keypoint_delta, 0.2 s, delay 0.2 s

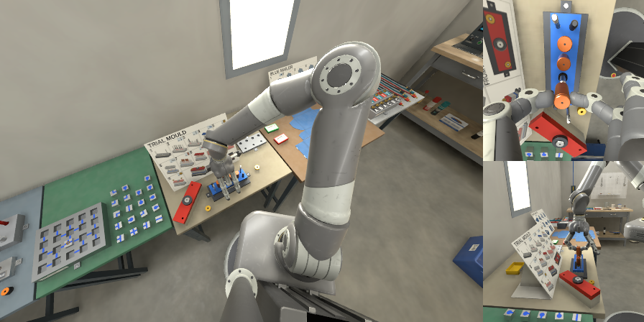R -88 727 351, 0 100 0, 49 0 -87, 19, tips 0 -24 157, 30 98 175, 0 18 160, -30 106 172. Base. Camera 859, 0 85 52, 100 0 0

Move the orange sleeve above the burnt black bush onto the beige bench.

R564484520512499490490499512t500505498i500500500m500492496r500503498 B500500500
